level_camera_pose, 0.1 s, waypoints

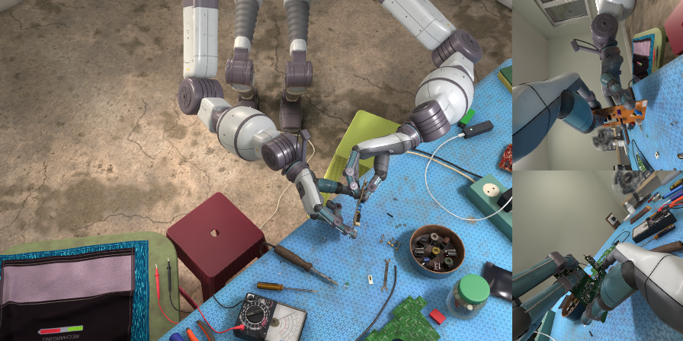R 249 1311 770, 94 20 -29, -28 -5 -96, 73, tips 22 -7 154, 21 120 155, 9 54 81. L 256 1246 789, -29 34 -90, 95 24 -21, 0, tips 22 -46 153, 29 -62 154, 6 -68 154. Camera 1397, 0 83 56, 100 0 0
R562828443594520471472495404073t500500500i500500500m500500500 L564812447471534410595524479000t500500500i500500500m500500500

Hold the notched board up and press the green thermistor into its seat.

R562828443593520470471495405059t499532503i502466502m500501497 L564811447471534410595524478000t503484495i500511495m501505498
